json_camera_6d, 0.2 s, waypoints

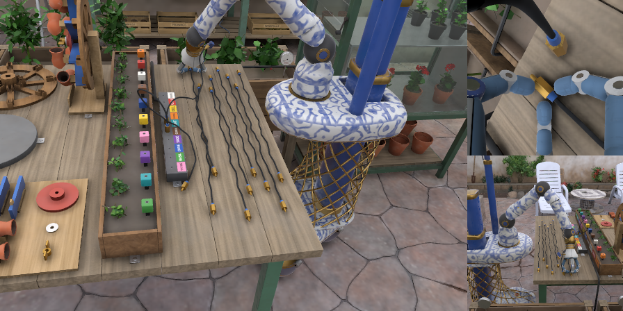R -183 -366 1689, -19 25 95, 12 96 -23, 25, tips 0 -21 132, 18 10 132, -18 9 132. Base. Camera 805, 9 -77 -63
{"arm": {"position": [-0.183, -0.366, 1.689], "rotation": [0.974, -0.067, 0.218, 0.119, 0.965, -0.234], "gripper": 0.025, "thumb": [0.000, -0.021, 0.132], "index": [0.018, 0.010, 0.132], "middle": [-0.018, 0.009, 0.132]}, "base": [0.000, 0.000, 0.000]}

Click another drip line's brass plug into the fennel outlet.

{"arm": {"position": [-0.183, -0.365, 1.690], "rotation": [0.974, -0.068, 0.216, 0.119, 0.966, -0.231], "gripper": 0.017, "thumb": [0.000, -0.016, 0.132], "index": [0.014, 0.009, 0.132], "middle": [-0.013, 0.008, 0.132]}, "base": [0.000, 0.000, 0.000]}
